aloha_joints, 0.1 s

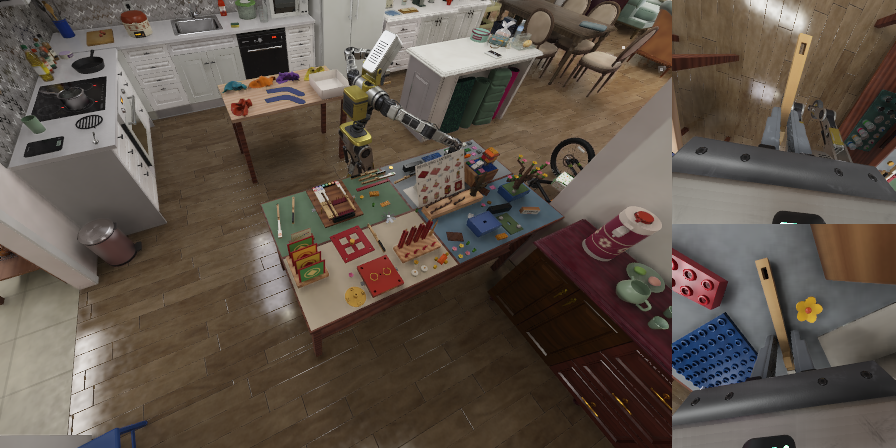R joints 72 67 -103 58 100 -61 6, 423 -555 16, 0 0 -100, -29 -96 0, 21. L joints 109 69 -94 123 103 -98 55, 350 271 283, 0 0 -100, 0 -100 0, 11. Torso joints 453. Base. Camera -1083 -1542 1407, 30 52 -80, 88 -47 3
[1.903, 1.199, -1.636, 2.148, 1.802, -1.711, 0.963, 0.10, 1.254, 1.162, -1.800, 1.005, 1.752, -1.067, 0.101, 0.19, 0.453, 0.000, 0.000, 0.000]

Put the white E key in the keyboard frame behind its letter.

[1.903, 1.199, -1.635, 2.147, 1.803, -1.711, 0.963, 0.00, 1.254, 1.162, -1.800, 1.004, 1.752, -1.068, 0.101, 0.00, 0.453, 0.000, 0.000, 0.000]
